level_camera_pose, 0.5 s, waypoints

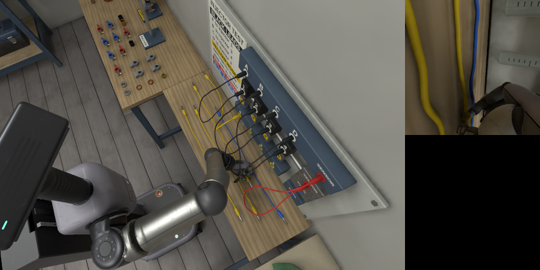R 105 1009 216, 30 74 -60, 90 -1 44, 1, tips 13 31 103, 13 53 105, 6 37 57, -8 34 51. Base. Camera 1819, -8 92 38, 100 8 0
R526752304530574440590499544001t500500500i500500500m500500500r500500500 B500500500

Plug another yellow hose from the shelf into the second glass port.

R523744305538577449585493553000t501504499i501492499m500501496r500501497
